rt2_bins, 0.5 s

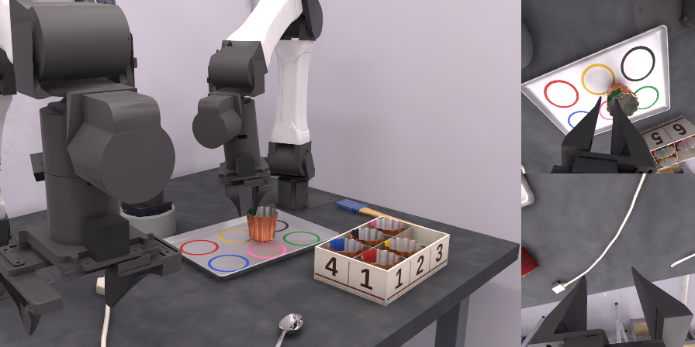R 398 -294 121, -3 -1 -100, -3 100 -1, 75. L 139 118 56, 6 8 -99, 53 84 10, 22. Camera 878 -463 386, -74 61 -27, 64 77 0

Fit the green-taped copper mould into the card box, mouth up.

0 128 128 128 128 128 128 0 128 128 128 129 128 128 255
